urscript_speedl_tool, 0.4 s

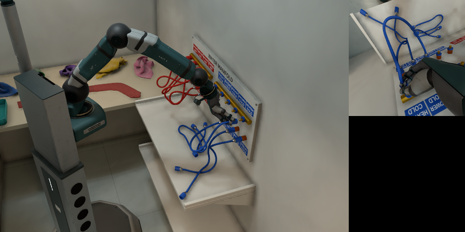R 236 934 1233, 75 42 -52, -5 81 58, 16, tips 9 31 126, 22 60 127, 4 64 130. Base. Camera 2046, 0 59 81, 100 0 0

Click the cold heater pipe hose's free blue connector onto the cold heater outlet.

speedl(in_tool([-0.015, 0.001, 0.013, 0.20, -0.28, -0.04]), a=5)
rq_move(253)
set_thumb([0.000, 0.000, 0.000])
set_index([0.000, 0.000, 0.000])
set_middle([0.000, 0.000, 0.000])
set_base([0.000, 0.000, 0.000])
